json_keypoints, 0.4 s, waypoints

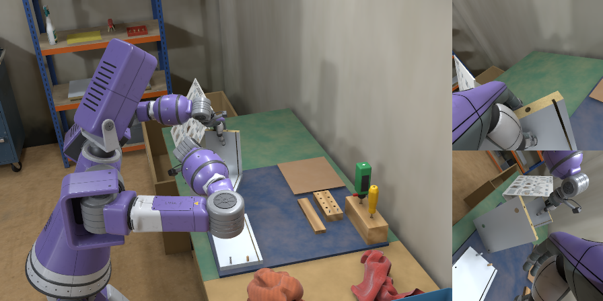R 394 92 1092, 46 -8 -88, 18 98 0, 40, tips 15 19 124, 21 74 125, 4 74 125, -12 75 122. L 489 486 1023, 18 -8 -98, -39 -92 0, 9, tips 15 -36 124, 20 -59 125, 2 -61 125, -13 -62 122. Base. Camera 178 -1304 1999, 15 86 -49, 98 -21 -6
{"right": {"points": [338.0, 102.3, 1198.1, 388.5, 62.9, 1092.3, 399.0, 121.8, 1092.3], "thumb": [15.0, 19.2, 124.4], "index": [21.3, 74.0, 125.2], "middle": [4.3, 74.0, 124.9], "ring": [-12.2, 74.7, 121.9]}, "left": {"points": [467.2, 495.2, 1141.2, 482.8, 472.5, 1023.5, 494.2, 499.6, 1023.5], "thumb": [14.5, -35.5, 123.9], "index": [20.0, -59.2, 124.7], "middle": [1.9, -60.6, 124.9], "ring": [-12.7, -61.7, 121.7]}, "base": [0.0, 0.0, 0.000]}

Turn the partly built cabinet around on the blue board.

{"right": {"points": [338.3, 102.5, 1197.8, 388.8, 63.1, 1092.0, 399.4, 121.9, 1092.0], "thumb": [14.8, 19.3, 124.4], "index": [21.0, 74.8, 125.1], "middle": [4.1, 73.6, 125.1], "ring": [-12.2, 74.9, 121.9]}, "left": {"points": [431.3, 497.7, 1139.3, 452.6, 485.7, 1021.4, 454.4, 505.7, 1021.4], "thumb": [25.8, -82.6, 92.8], "index": [19.8, -32.7, 110.7], "middle": [4.4, -44.2, 116.4], "ring": [-11.7, -52.2, 118.1]}}
